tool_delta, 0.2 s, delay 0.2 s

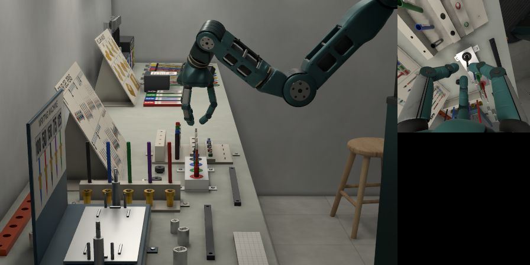R -7 420 1759, -1 100 -2, 53 -1 -85, 23, tips 0 -20 152, 17 10 152, -17 10 152. Base. Camera 564, 0 25 97, 100 -1 0

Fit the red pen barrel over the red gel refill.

R529410497501501500501t500500500i500500500m500500500 B500500500
